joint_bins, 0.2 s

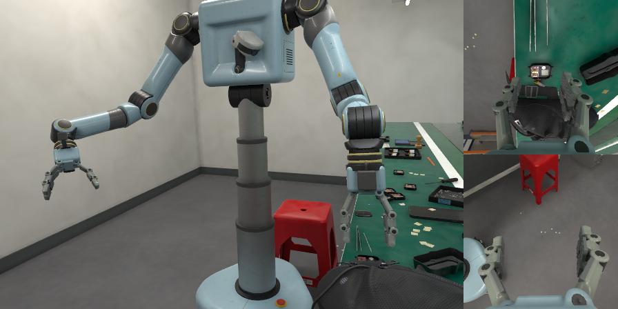R joints 23 23 59 69 -68 101, 574 -315 93, 44 60 -67, 81 -59 0, 104. L joints 20 23 69 18 -78 -1, 513 449 50, 19 8 -98, -13 99 6, 62. Torso joints 538. Camera 1142 469 354, -88 -43 -20, -43 90 -5

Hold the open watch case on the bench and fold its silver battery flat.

128 128 128 128 128 128 255 157 124 79 126 121 116 153 128
